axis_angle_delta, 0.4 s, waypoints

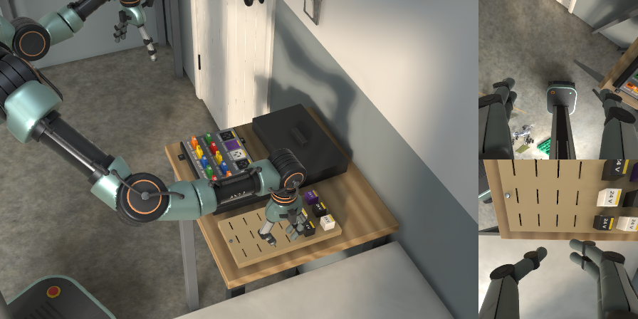R 430 -642 77, 4 -1 -100, 93 -37 4, 34, tips 0 -26 145, 12 25 146, -12 26 146. L 617 69 196, 0 0 -100, 0 -100 0, 126, tips 0 75 145, 12 -74 147, -12 -74 147. Base. Camera -318 -1155 1243, 53 46 -71, 66 -75 1

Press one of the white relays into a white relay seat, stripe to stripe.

right position: -1.0 -2.8 0.0; rotation: -0.82 0.51 0.28 0.4; gripper: 3.4; thumb: 0.0 -0.1 0.0; index: 0.0 0.0 0.0; middle: 0.0 0.0 0.0
left position: 0.0 0.0 0.0; rotation: -0.75 -0.67 0.04 0.1
base: 0.0 0.0 0.0
